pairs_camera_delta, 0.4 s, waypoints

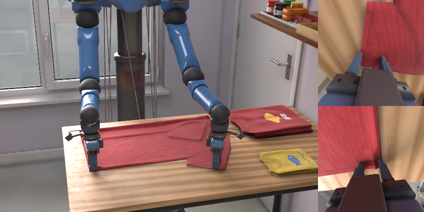R -273 241 1803, 0 92 39, 28 38 -88, 44. L 241 237 1825, -1 92 39, 24 -37 90, 52. Base. Camera 944, 1 -92 -39

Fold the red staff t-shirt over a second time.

R: position x=+0 y=-1 z=+0 grip=+2 | L: position x=+0 y=+0 z=+0 grip=-3 | base forward=+0 left=+0 turn_left=+0.0
